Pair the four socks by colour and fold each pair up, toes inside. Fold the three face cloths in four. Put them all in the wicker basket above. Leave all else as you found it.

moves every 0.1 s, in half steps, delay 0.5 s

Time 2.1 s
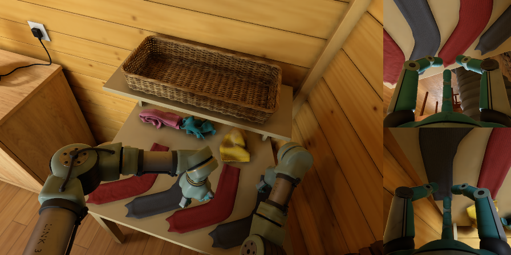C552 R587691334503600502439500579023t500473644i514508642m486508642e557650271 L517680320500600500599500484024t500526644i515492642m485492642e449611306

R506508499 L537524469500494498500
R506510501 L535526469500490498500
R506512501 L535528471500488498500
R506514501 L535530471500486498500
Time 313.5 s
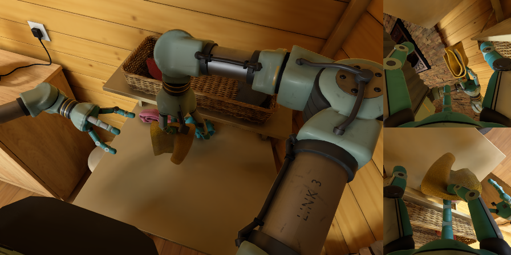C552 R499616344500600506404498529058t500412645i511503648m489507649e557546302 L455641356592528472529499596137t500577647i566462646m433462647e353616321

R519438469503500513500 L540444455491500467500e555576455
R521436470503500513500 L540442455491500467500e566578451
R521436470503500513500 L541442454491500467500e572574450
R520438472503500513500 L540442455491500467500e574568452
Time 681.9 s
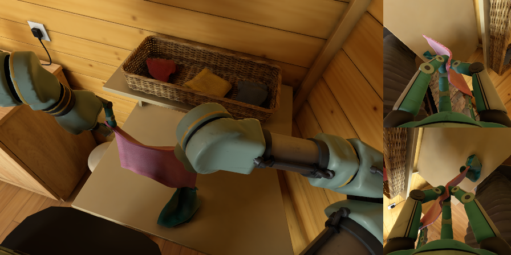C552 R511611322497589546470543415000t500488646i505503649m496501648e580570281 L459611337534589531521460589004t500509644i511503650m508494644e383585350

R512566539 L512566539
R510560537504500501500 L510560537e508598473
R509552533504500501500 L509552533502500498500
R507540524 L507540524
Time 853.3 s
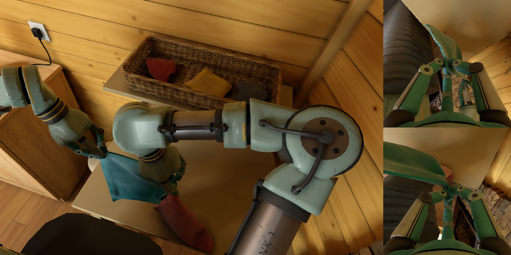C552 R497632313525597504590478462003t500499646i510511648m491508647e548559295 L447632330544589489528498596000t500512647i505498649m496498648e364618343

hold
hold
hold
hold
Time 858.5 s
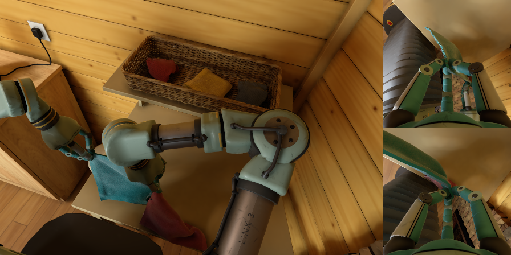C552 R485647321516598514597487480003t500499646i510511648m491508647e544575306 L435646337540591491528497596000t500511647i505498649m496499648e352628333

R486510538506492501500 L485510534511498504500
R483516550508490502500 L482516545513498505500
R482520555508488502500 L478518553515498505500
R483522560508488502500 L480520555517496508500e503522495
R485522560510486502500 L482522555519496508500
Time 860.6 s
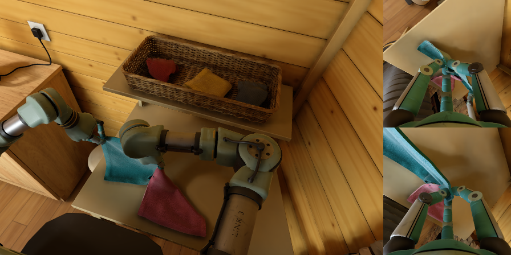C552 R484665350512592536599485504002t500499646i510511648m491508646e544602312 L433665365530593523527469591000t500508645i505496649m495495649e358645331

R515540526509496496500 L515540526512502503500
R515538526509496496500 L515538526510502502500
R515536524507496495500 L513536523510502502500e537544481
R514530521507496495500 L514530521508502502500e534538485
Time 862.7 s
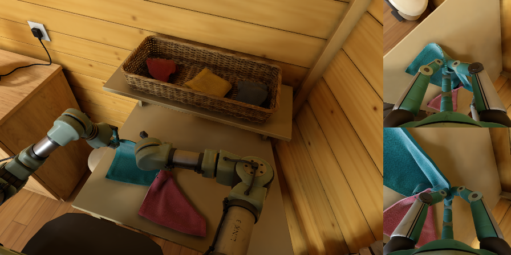C552 R491684361515586549596476512002t500499646i509511648m491508646e547622309 L439684375528589536530456585000t500508645i505496649m495495649e371666322

R499522469503492495500 L493524466500502498500
R499524469503492497500 L493526468
R499526465503492497500 L493526468500502498500
R497528465503492497500 L495526468500500498500
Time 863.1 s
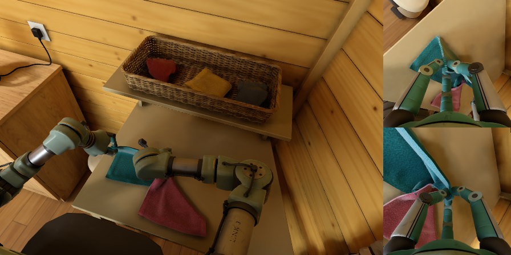C552 R491688357516584552595473514002t500499646i509511648m491508646e548624309 L438687369529588537529455584000t500508645i505496649m495495649e368669318

R497526467505492495500 L495528468
R497526469505492495500 L494528470500500498500e494524462
R496526471503490495500 L494528472
R498526471502488492500 L495528474500500498500
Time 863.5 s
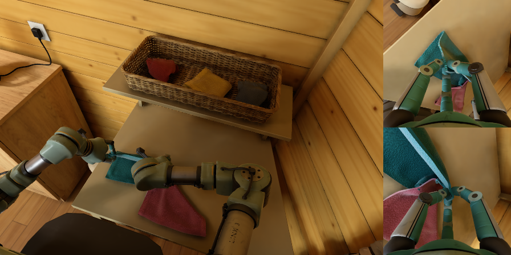C552 R490692353516583554594470518002t500499646i509511648m491508646e548627308 L437692364531588536530455584000t500508645i505496649m495495649e366672312

R500526473502486492500 L495528474502500498500
R498528473502486492500 L493530474
R498528473502484492500 L493530474
R498526473502484490500 L495528476500500498500
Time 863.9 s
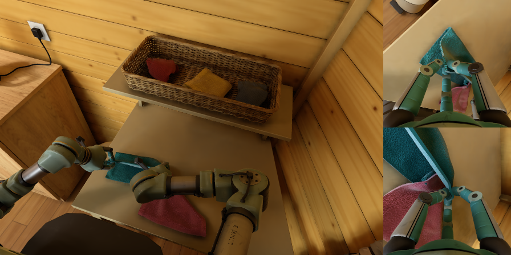C552 R490697348515581557592468522002t500499646i509511648m491508646e548632306 L436697359532588536529454584000t500508645i505496649m495495649e363676306

R497524477500486490500 L496526479
R498522479500488492500e494510499 L496524481
R499516484501490494500e495496505 L497518485
R501510488501492496500e494488507 L498512489
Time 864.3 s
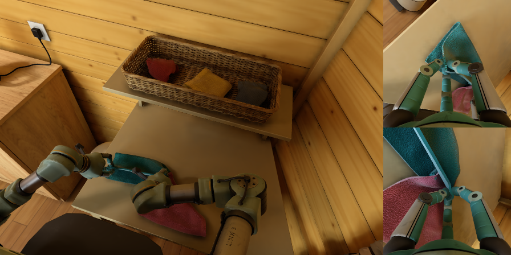C552 R489702344514580559589463528002t500499646i509511648m491508646e548635305 L435702355533587537529454584000t500508645i505496649m495495649e362679300

R502504492e496486507
L499500496
hold
hold
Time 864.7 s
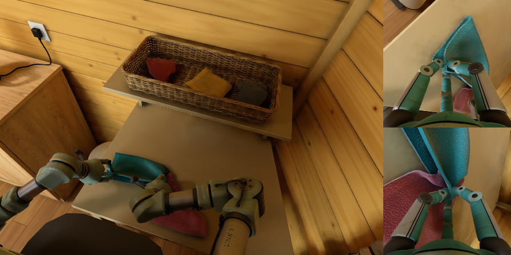C552 R489706340514579560584459535002t500499646i509511648m491507646e547638304 L434707352533587537528453584000t500508645i505496649m495495649e360681294

hold
R501498496t500529476i464474463m535478466 L499496496t500473481i460523457m540525457
R499498494t500510490i480483482m519487484 L499494496t500489492i479513479m521514479
Rt500486499i503496496m497500497 L499494494t500509500i506497494m494498494e503504497
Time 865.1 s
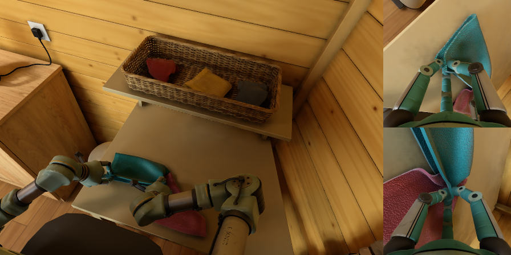C552 R489707339513579560582458537002t500499646i509511648m491507646e547637305 L434708351533587537528453584000t500508645i505496649m495495649e360681292

R500498492t500478501i512502499m488506501 L499492494t500517502i516491497m483492497
R500498492t500477501i514504500m487509501 Lt500519504i519491499m481492499
Rt500486501i511505502m489507502 Li514493502
R499496496t500496500i504502501m496502501 L501494496t500503501i505497501m495497501
R499496496t500501500 Lt500499500i500500501
Rt500502500 Lm501500501
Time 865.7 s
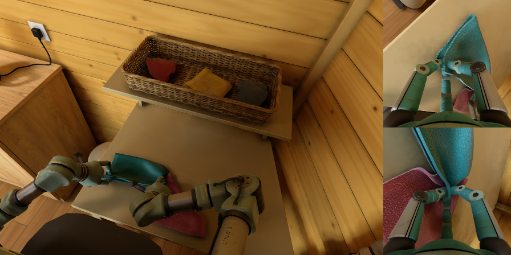C552 R488707339513579560582458537007t500491645i510508645m489506644e546637306 L434708350533587537528453584004t500512643i507495645m494494645e360681292

hold
L500496498
hold
hold
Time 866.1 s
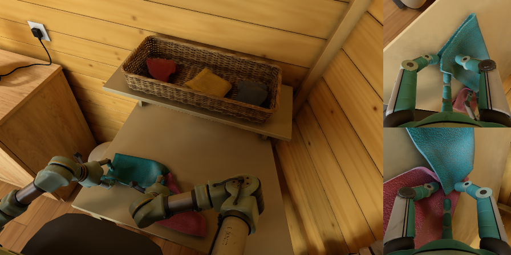C552 R488707338513579560582458537036t500473646i522512647m477513647e546637305 L434707350533587537528453584037t500527647i522487646m477487646e360681292

R499494494t500492500i506504500m494504500 L499496494t500507500i507496500m493496500
R498492489 L498496489
R497490485 L496496483t500506500
R496488481i503502500 L494496478m498499500
R497486477 L493496474
R495484474m499500500 L492494472
R497482477 L492494472
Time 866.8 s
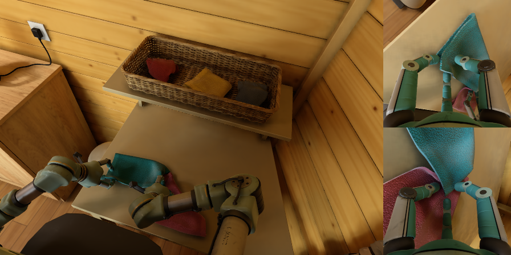C552 R488707338513579560582458537037t500473646i523513647m477513647e546637306 L434707350533587537528453584038t500527646i523487647m477486647e360681292

R496480479 L493494474
R499478484500502502500 L497492477e496502489
R501478488499506504500 L500488480496500499500e498502498
R504474491496512507500 L504482480494500499500
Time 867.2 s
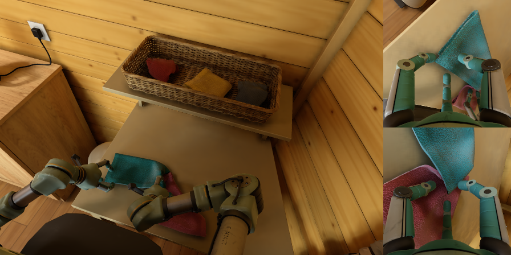C552 R487706335513579560582458538050t500467646i528516647m472516647e546637306 L433707347533587537528453584050t500533646i528483647m472483647e358681290

R506470491494518511500 L506478483490500498500
R508466491493524515500 L510474484486502497500
R510466490490530516500 L514470483483502494500
R512464490489534520500 L518466483481502494500
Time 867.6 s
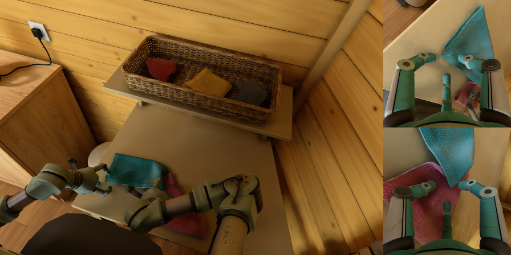C552 R487703332513579560583458537050t500467646i529517647m471516647e545636306 L431706343533587537528453584050t500533646i528483647m472483647e356680288

R514462493487536522500 L518464483479502493500
R516464493487538524500e526472493 L520464484478502495500
R518466494487540524500e531474490 L520466484478502495500
R518470492487540524500e529478488 L521468486480500496500
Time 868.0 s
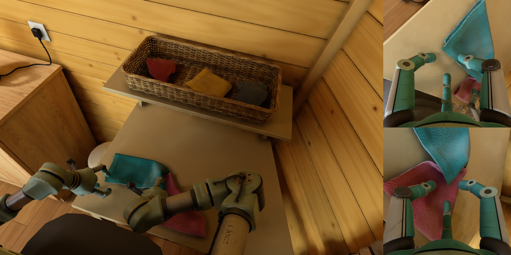C552 R488699331514581557588463531050t500467646i529517647m471516647e546633307 L432703340534588533528457586050t500533646i528483647m472483647e356680290

R518470492489540522500e531476488 L519470486481500494500
R516476491489536520500 L519474488485500495500
R516480491492536517500 L517478485486502497500
R517486489493534513500 L519482488490502500500
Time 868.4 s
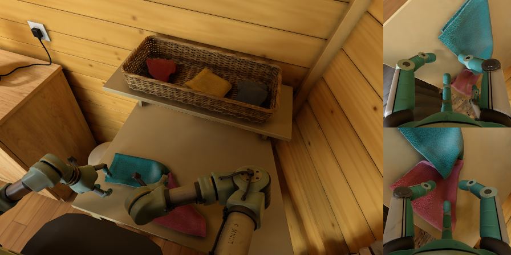C552 R490693329514586549596476515050t500467646i529517647m471516647e549628307 L435698337538590522528466590050t500533646i528483647m472483647e355676298

R517486489496536509500 L519484488490502500500
R519488490498538508500 L521486488492500500500
R519488488499538506500 L521488486492500500500
R521488488499540506500 L521488486492500500500e522498521
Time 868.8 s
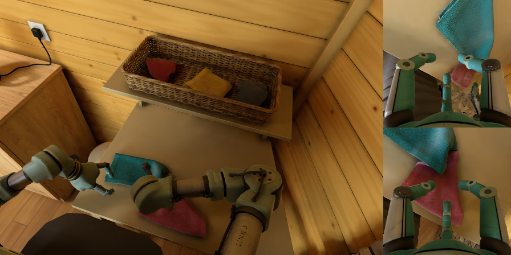C552 R492689328512591539599489494050t500467646i529517647m471516647e554624305 L438694335541590513527475593050t500533646i528483647m472483647e356672305

R519490488499538506500 L521488486492502500500
R514492491499528504500
L510494494
hold
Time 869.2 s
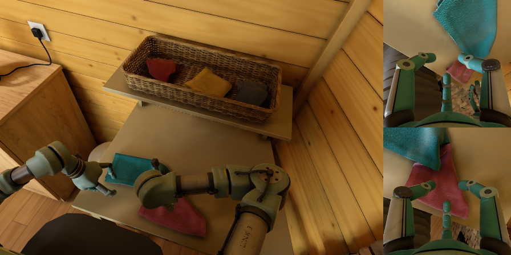C552 R495687327514593534596495474050t500467646i529517647m471516647e556621305 L441691333541591507527481594050t500533646i528483647m472483647e358670310

hold
hold
hold
R508496493499514504500 L510494494498500500500
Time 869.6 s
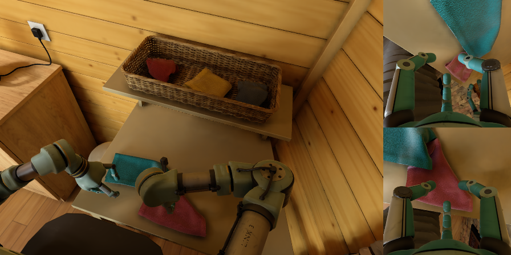C552 R498686325517594530589498454050t500467646i529517647m471516647e556617305 L445690331541591502528485595050t500533646i528483647m472483647e361669313

R517494489499528506500 L516492491494500499500
R523490487499540506500 L523488489492500500500
R525490487499542506500 L523488487492500500500
R527490487499544506500 L525488487494500501500
R528490486496544507500e521488486 L525490487494500501500
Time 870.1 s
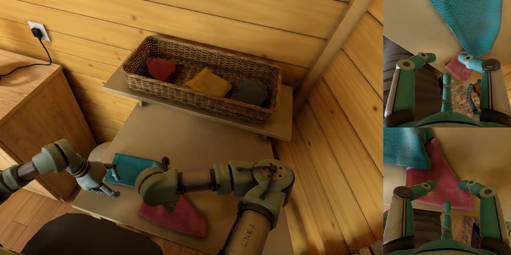C552 R499685325518594529588498452050t500467646i529517647m471516647e556616305 L445690331541591502528485595050t500533646i528483647m472483647e361669313

R528490486496544507500 L525490487494500501500
R528490486498544508500 L525490487494500501500
R528492486498544508500 L523490489494500501500
R528492486499542506500 L523490489494500501500
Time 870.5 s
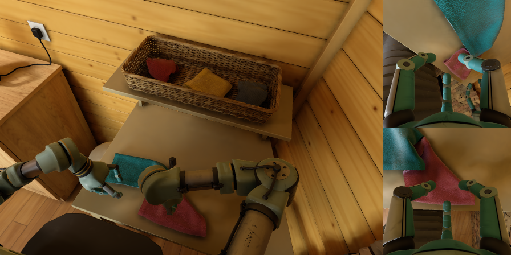C552 R502685323520595525578500437050t500467646i529517647m471516647e558613304 L448689330541591499528489595050t500533646i528483647m472483647e364668316

R526492485499542506500 L521492488494502499500
R527492487499542506500 L521492488e525504507
R527492487499540506500 L521492490496500499500e525504507
R527492487497540505500 L519492490496500501500e525502509
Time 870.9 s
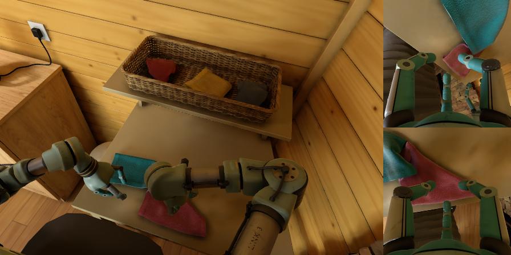C552 R506683321522596518559502420050t500467646i529517647m471516647e561611302 L452687328541591495528492596050t500533646i528483647m472483647e368667320

R525492487497538505500 L519492490496500501500
R525494487499538506500 L516494491496500501500
R525494487499536506500 L514494493496500499500
R523494487499534506500 L512494492
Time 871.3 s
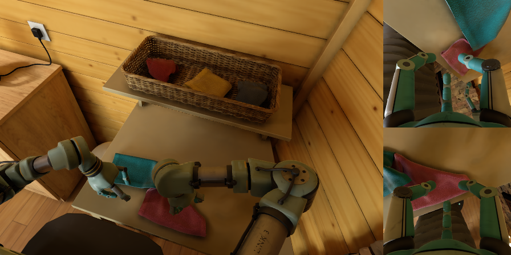C552 R511683319522597512538503408050t500467646i529517647m471516647e564608300 L456686326541591492528496596050t500533646i528483647m472483647e371667322

R523494489499532506500 L510494494
R521494490499530506500 L510496494498500500500
R521494490499530504500
R519494490499528504500
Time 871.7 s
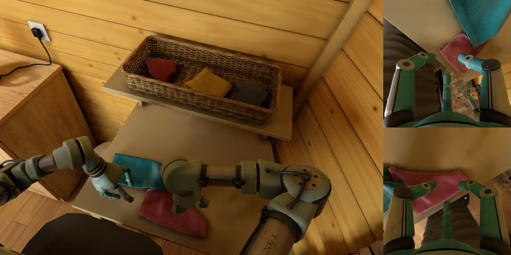C552 R515682317521598506516503401050t500467646i529517647m471516647e568606296 L459686325541591490528498596050t500533646i528483647m472483647e375667324

R517494489499524504500 L500496498
R514496491499522504500 L500496498
R514496493499520504500
R512496492500518502500
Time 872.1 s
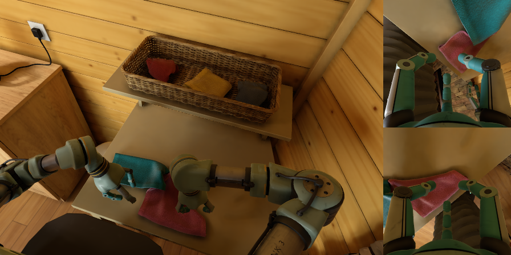C552 R519681315518598502497502400050t500467646i529517647m471516647e572605292 L461685324541591489528499596050t500533646i528483647m472483647e376667325

R510496494500514502500
R508496493500512502500
hold
R505496497500506500500
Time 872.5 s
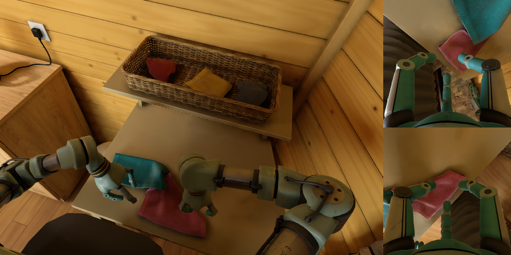C552 R522681314515599499482502402050t500467646i529517647m471516647e575604289 L461685324541590488528500596050t500533646i528483647m472483647e377666325

hold
R500498498
hold
hold
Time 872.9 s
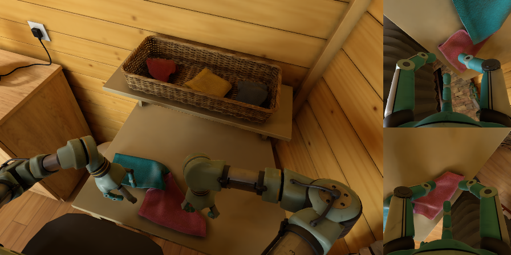C552 R524680313514599497474501404050t500467646i529517647m471516647e577604287 L461685324541590488528500596050t500533646i528483647m472483647e377666325

hold
hold
R496498499 L498498500
hold
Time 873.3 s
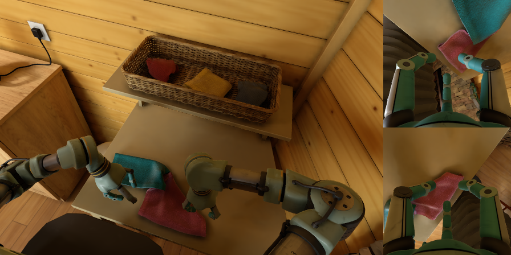C552 R524680313514599497471501404050t500467646i529517647m471516647e578603286 L461685324541590488528500596050t500533646i528483647m472483647e377666325

hold
L498498498
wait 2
R499500496t500504501i495497500m504498500 L501500496502500502500t500495500i496503500m504503500
R499502494500500502500 L503502495501502504500
R501508488502498502500t500502500i499499500m501499500 L506506491505502507500t500499500i498501499m502501499
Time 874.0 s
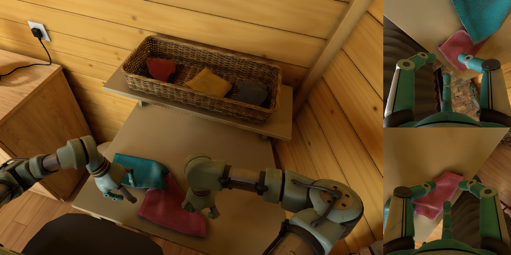C552 R524680313514599497471501404050t500467646i529517647m471516647e577603287 L461685324541590488528500596050t500533646i529483647m472483647e377666325

R499514484501498504500t500508497i491495496m510494496 L510510490506504510500t500493498i490506496m510506496
R500522480503496505500t500502500i499500500m501499500 L514516485508504512500t500499500i499500500m501500500
R499526475503496505500 L518520481509504514500
R500530473505496505500 L519524479513504517500
R499534469505496505500t500499500 L521526478512504519500
R499536469505496507500i501500500 L522528476514506521500m499500500
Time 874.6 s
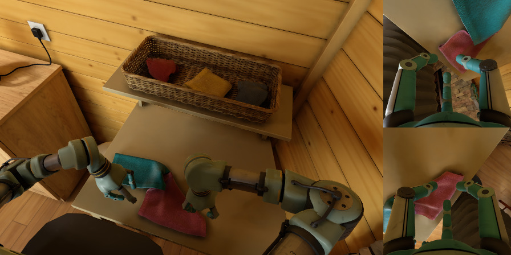C552 R524681312513599497471501404043t500470647i525514647m474515647e578604286 L462686323539591488529500596042t500529646i525486647m475486647e378666326

R499538467505494507500 L523528476514506521500
R500536469505494507500 L523528476514506521500
R499536469505494507500 L523528476512506521500e565492512
R500534471505496505500 L521526478512506521500e563492510
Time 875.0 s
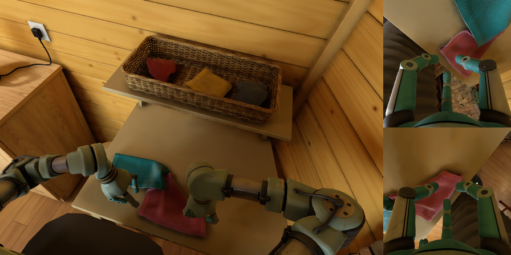C552 R524685309511599499473501404039t500472647i523514647m476513647e580608283 L464689321532595492531497595039t500528646i524486646m477486646e383665328

R500532471505496505500e514542464 L519524479512504519500
R499526475505496505500 L516522483511504517500
R498522479 L514518485510504512500
R497516485503498503500 L509512488506502510500
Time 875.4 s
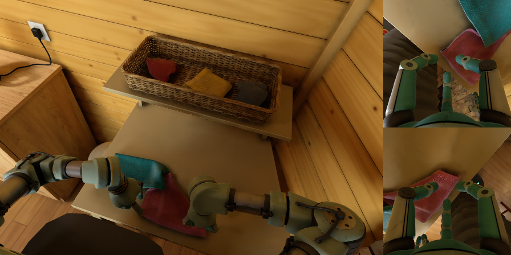C552 R524692304507600501476503403040t500472647i524514647m476514647e583615278 L468694318520598499535494594040t500528646i524486647m476486646e393663332

R496510489502498502500 L506508491505502507500
hold
R499500496
hold
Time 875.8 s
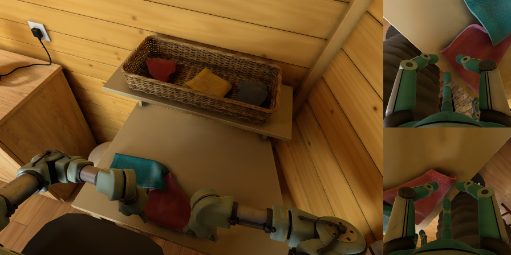C552 R524698300503600504478505402040t500472647i524514647m476514647e585621273 L471699315509600505538492592040t500528646i524486647m476486646e403662333

R498498498
hold
hold
R496504499 L498502498
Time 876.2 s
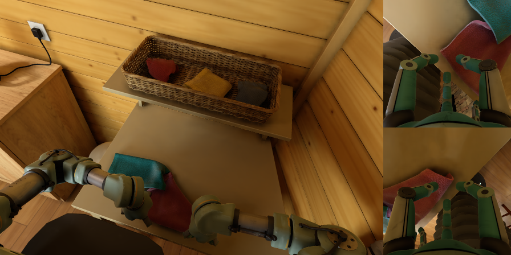C552 R524700298501600505479506402040t500472647i524514647m476514647e586624270 L472701313504600508540491591040t500528646i524486647m476486646e408661334

R496512499 L498510498
R497524497 L497520497
R498532498 L497530497
R498538498 L497534497
R498540498 L497536497
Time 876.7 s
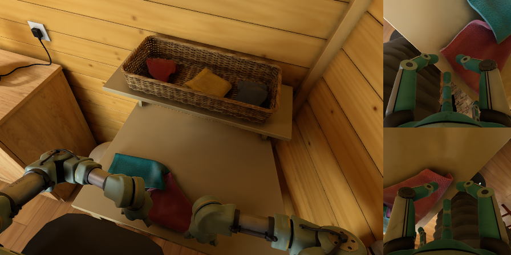C552 R524700298501600505480506402040t500472647i524514647m476514647e586624270 L473701313503600508540491591040t500528646i524486647m476486646e408661334

R496534499 L496530499
R496526499 L496522499e491530474
L496512499e494522482
Le496514489
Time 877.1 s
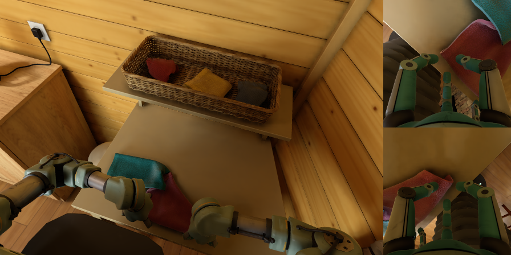C552 R524705298501600505480505402040t500472647i524514647m476514647e586627270 L472705313503600508540491591040t500528646i524486647m476486646e407663332

hold
hold
Rt500504500i496498500m504498500 Lt500496500i496502500m503502500
Rt500505500m505498500 Li496503500m504502500
